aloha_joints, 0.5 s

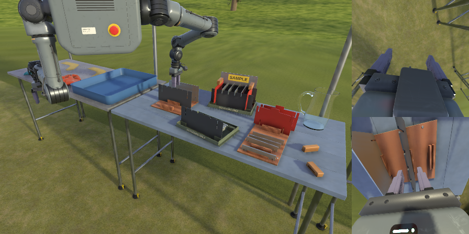R joints 56 66 -82 97 -67 -16 73, 404 -406 1060, 0 0 -100, -70 72 0, 36. L joints -10 -3 27 112 10 -102 -37, 322 419 1043, 0 0 -100, 0 -100 0, 94. Torso joints 703. Base. Camera -1035 -107 1592, 86 -18 -48, -20 -98 0
[-0.177, -0.049, 0.474, 1.959, 0.175, -1.782, -0.646, 1.00, 0.977, 1.154, -1.440, 1.694, -1.175, -0.277, 1.266, 0.39, 0.703, 0.000, 0.000, 0.000]

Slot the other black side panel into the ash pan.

[-0.176, -0.050, 0.475, 1.959, 0.175, -1.782, -0.647, 1.00, 0.926, 1.055, -1.460, 1.564, -1.098, -0.299, 1.217, 0.01, 0.703, 0.000, 0.000, 0.000]
